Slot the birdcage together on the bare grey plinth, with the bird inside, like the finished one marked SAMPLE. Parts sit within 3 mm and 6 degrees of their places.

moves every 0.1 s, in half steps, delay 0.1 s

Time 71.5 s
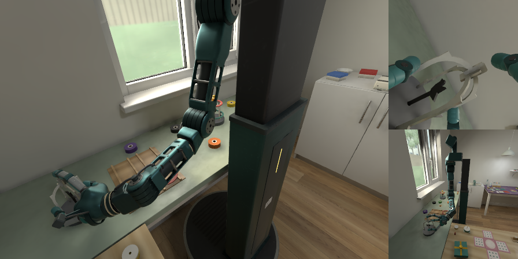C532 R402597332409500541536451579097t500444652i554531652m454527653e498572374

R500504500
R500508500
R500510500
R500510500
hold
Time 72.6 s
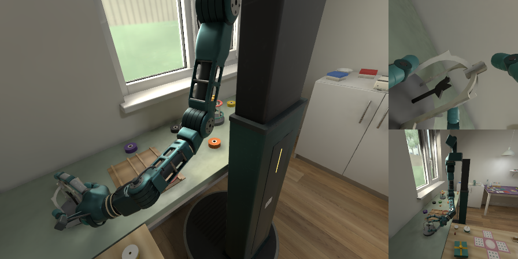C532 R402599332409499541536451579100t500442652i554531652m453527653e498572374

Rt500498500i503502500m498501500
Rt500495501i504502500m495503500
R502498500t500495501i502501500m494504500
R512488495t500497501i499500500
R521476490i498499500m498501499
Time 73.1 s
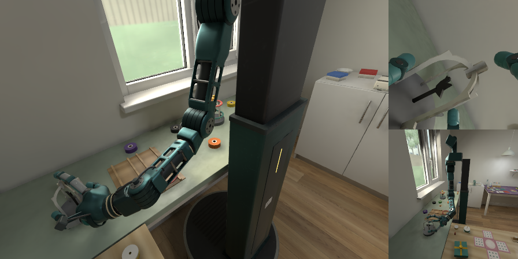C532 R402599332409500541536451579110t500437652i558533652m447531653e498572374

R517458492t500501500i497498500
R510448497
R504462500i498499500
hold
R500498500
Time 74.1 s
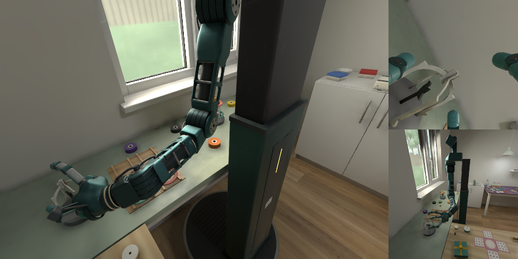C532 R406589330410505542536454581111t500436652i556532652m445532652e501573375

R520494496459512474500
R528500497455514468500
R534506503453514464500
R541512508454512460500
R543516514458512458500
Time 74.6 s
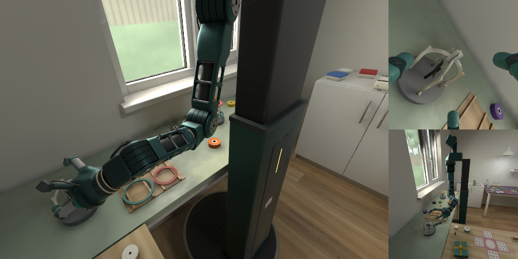C532 R414590330422547542536479591112t500436652i556532652m444532652e501573375

R548518522462512455500
R553518527466510453500
R555520533470508453500
R558522537471506450500
R558524539471506448500
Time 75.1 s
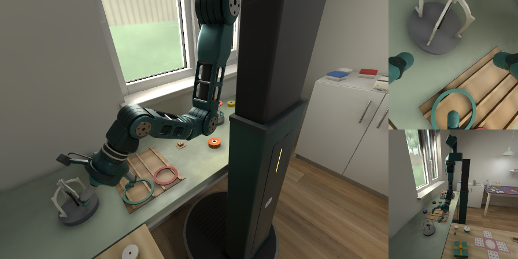C532 R429596336454586524539495592112t500436652i556532652m444532652e501575382

R556526537473506450500
R545528530478506456500
R532524523481506464500
R522522516485504473500
R513518511490502481500
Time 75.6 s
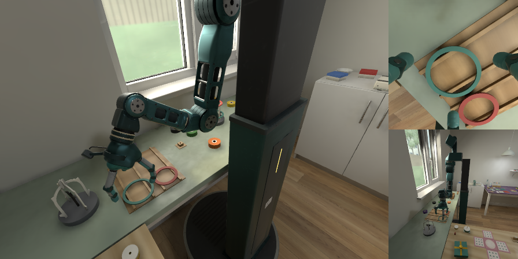C532 R443603344493600504542500591112t500436652i556532652m444532652e502577390

R507510505495502488500
hold
hold
hold
R500516500
R500532500
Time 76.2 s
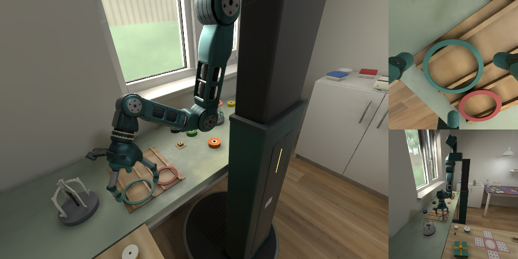C532 R444605345500600500543500590112t500436652i556532652m444532652e502577391

R502534500
R502530500
R500528500
R500524500
R500514500
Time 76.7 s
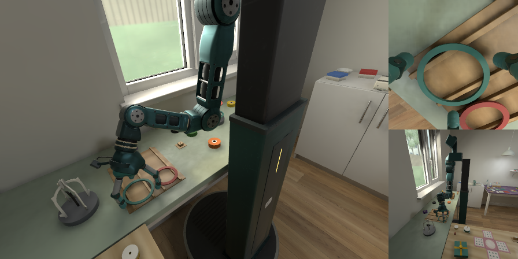C532 R444614344500600501543500590112t500436652i556532652m444532652e505578393

hold
hold
hold
Rt500507500i496497500m505497500
hold
Rt500505500i496497500
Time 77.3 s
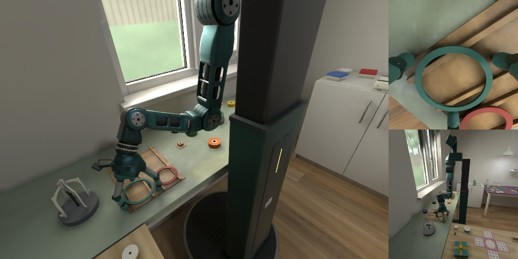C532 R444615344500600500543500590107t500439652i555531652m446531652e505578393

Ri495497500m505497500
Rm505497500
Rt500501500i495497500
Rt500498500i499499500m501499500
Rt500505500i491495500m508495500
Rt500512500i484490499m517490499
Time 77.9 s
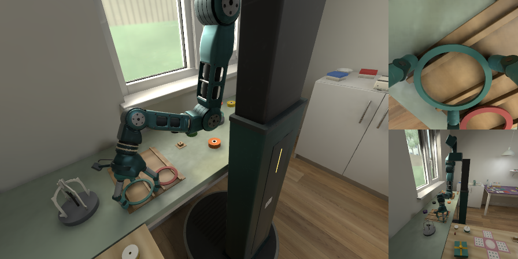C532 R444615344500600500543500590099t500441652i550529652m451528652e505578393

Rt500517499i478487497m522487497
R500488500i480488497
R500470500
R500460500m520488497
R500462500m520488497
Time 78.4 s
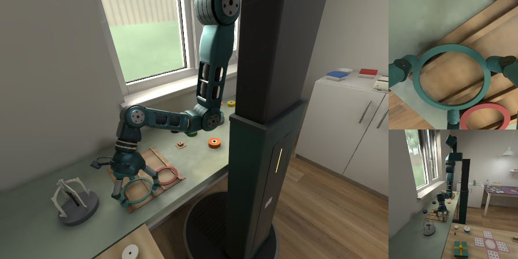C532 R444612344500600500543500590095t500442652i548527652m453527652e505577393

R500474500m520488497
R500488500
hold
hold
hold
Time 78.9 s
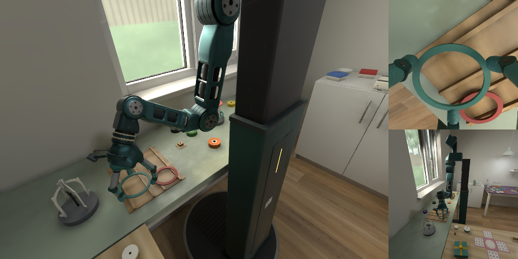C532 R444607344500600500543500590095t500441652i548527652m453527652e503577392

R488482497498496502500
R471460491496492502500
R450440483496490504500i481488498m519487497
R434430478499488506500i481488498m519487497
R419424473499486506500i481488497m519487497
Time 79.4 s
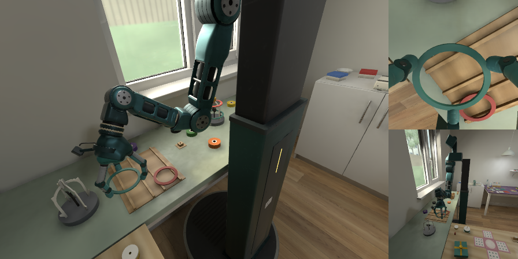C532 R436597342497600498537503593095t500441652i548527652m453527652e496575388

R413424470499486506500i481488497m519487497
R407432472499486506500i481488497m519487497
R405446475500486504500i481487497m519487497
R410468478502486500500i481487498m519487497
R420492481504486496500i481487498m519487497
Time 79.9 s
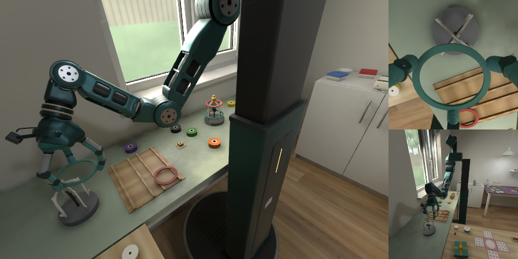C532 R411579334493600498524504597095t500441652i547527652m453527652e471561378

R443514489503488492500i482487497m519486497
R465524495501490490500i482487497m519486497
R486518499i482487497m519486497
R498506500500498500500i482487497m519486497
Ri482487497m519486497
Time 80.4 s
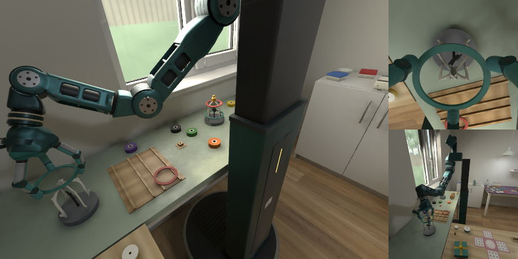C532 R400582332500600499516501599095t500441652i547527652m453527652e459550375

Ri482487497m519486497
R500504500i482487497m519486497
R498526502i482487497m518486497
R499548506i482487497m518486497
R501558506i482487497m518486497
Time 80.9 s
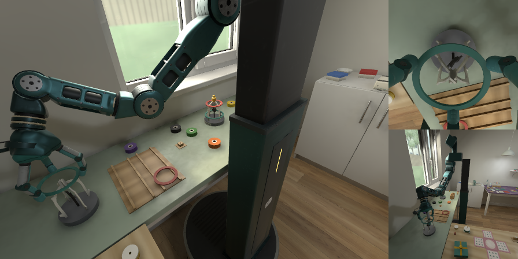C532 R400586333500600500515500599095t500441652i547527652m453527652e459551375

R502558502i482487497m518485497
R500556500i482486497m518485497
R500554500i482486497m518485497
R500550500i482486497m518485497
R500544500i482486497m518485497
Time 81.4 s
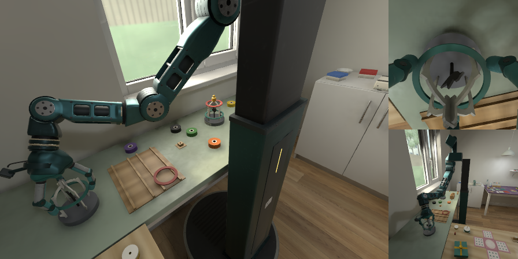C532 R400602333500600500515500599095t500441652i547527652m453527652e462555377

R500536500i482486497m518485497
R500526500i482486497m518485497
R502512500i482486497m518485497
Ri483486497m518485497
Ri482486497m518484497
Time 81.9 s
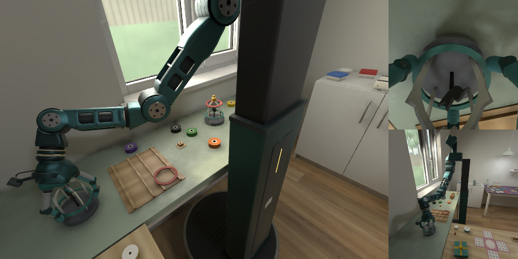C532 R400609333500600500515500599095t500441652i547527652m453527652e463556377

R500502500i483486497m518484497
Rt500512499i487489498m514488498
Rt500504500i495496500m505496500
Rt500499500i501500500m499500500
Rt500499500m499501500
Rt500498500i501501500m499501500
Rt500498500i502501500m498501500
Rt500495500i506503500m494504500
Rt500494500i507504500m493504500
Rt500497500
hold
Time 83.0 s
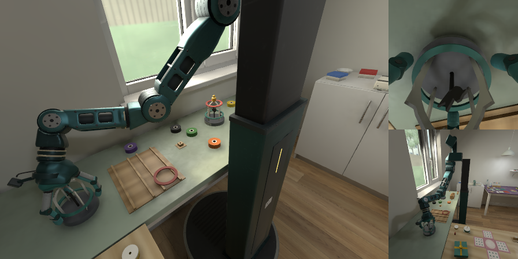C532 R400609333500600500515500599111t500434652i555532652m446531653e464556377

Rt500501500i501500500
Rt500501500
R500496500
R500480500
R500460500
R500444500
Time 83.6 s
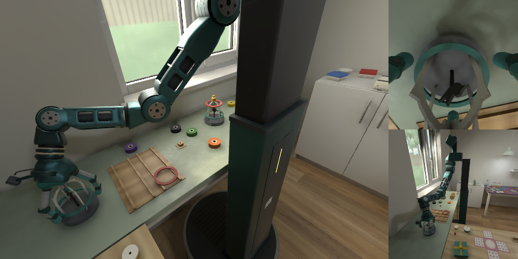C532 R400606333500600500515501599112t500435652i556532652m444532652e463556377

R500442502
R500462502
hold
hold
hold
R510482503498500504500t500505500i495497500m504497500
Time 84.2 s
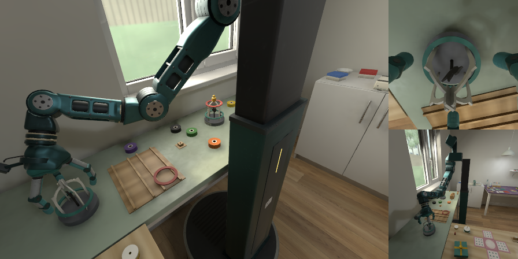C532 R400596333500600500515500599112t500435652i556532652m444532652e462554377

R525462510495502511500
R552454519493504513500
R575456529493506511500t500502500i497498500m503498500
R592472538495506509500
R600492543497508506500t500502500
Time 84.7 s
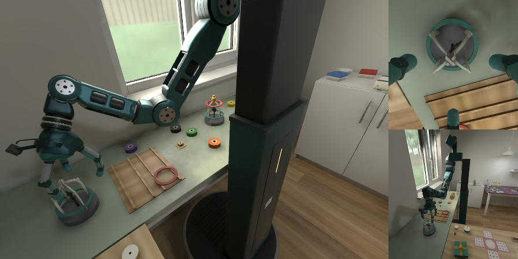C532 R410587337491599495518507598102t500440652i551530652m448530652e472563381

R605512545498508500500t500501500i496497500m504498500
R605522545502508496500t500507500i489494500m511494500
R602530543503508494500t500500501i499499500m501499500
R600536541503510492500t500500501i503502500m497502500
R596542541503510490500t500498500
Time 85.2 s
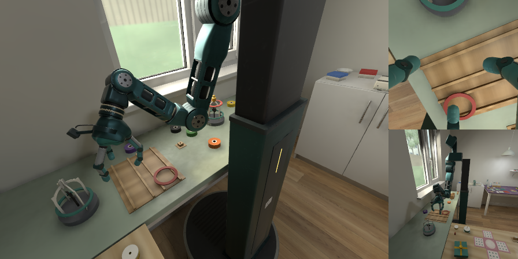C532 R438590349488599494525508596088t500445653i544525652m456526652e496575391

R588544538503510488500
R575544531505508487500
R561540525505508489500
R542534518505508491500
R527528512
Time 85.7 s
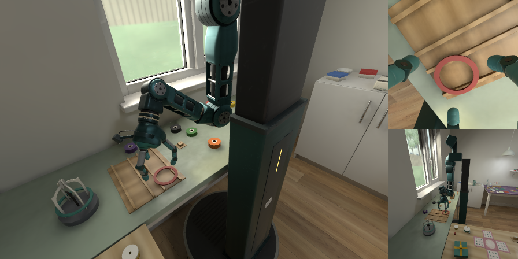C532 R461601358498600498534502594098t500443653i550529652m450529652e518579401

R515518507502502498500
hold
hold
hold
hold
R500516500
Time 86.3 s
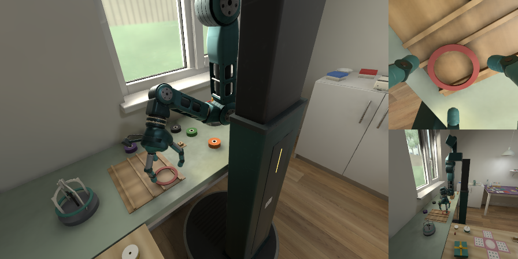C532 R464605360500600500536500593098t500443653i550529652m450529652e523579404

R502530502
R502534502
R500530500
R500528500
R500524500
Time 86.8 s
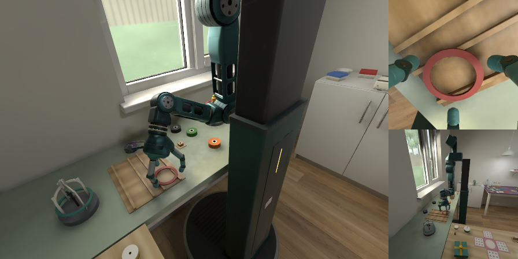C532 R465613360500600500536500593098t500443653i550529652m450529652e525578405

R500514500
hold
R502500502
hold
Rt500503500i497498500m503499500
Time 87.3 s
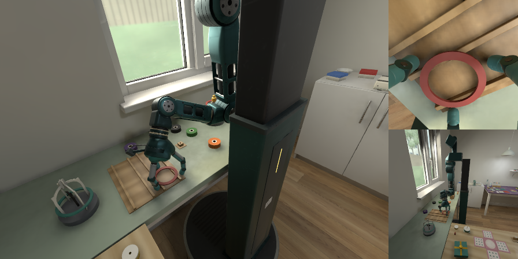C532 R465615360500600500536500593098t500443653i550529652m450529652e527578406

Rt500505500i495497500m504497500
Rt500505500
Rt500504500i495497500m504497500
Rt500504500i496497500m504497500
Rt500504500i496497500m504497500
Rt500501500i499500500m501500500
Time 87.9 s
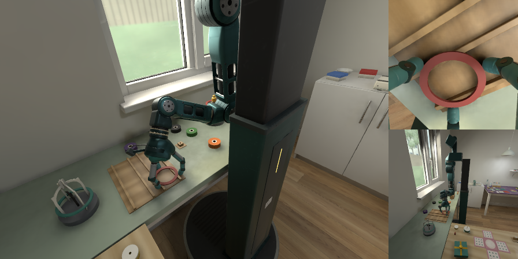C532 R465615360500600500536500593085t500449653i544525652m455526652e527578406

Rt500506499i492496499m508496499
Rt500512498i485491497m515491497
Rt500517497i478488495m522487495
R500496500m521488496
R500480500
R500462500
R500460498
R500468500
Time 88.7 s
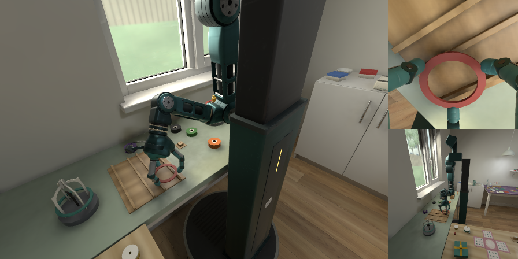C532 R465611360500600500536500593081t500451652i542524652m457525652e526578405

R498480500
hold
hold
hold
R487484493498498502500
